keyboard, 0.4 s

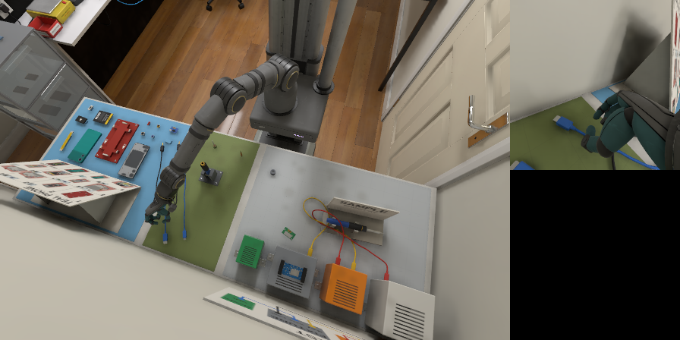R -402 868 154, 8 86 -51, -99 0 -15, 7, tips 15 25 90, 15 53 92, 5 36 62. Base. Camera 900, -6 92 38, 100 7 0

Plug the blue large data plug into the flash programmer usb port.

> d6 f20 s19 x3 thumb 0 2 0 index 0 -3 0
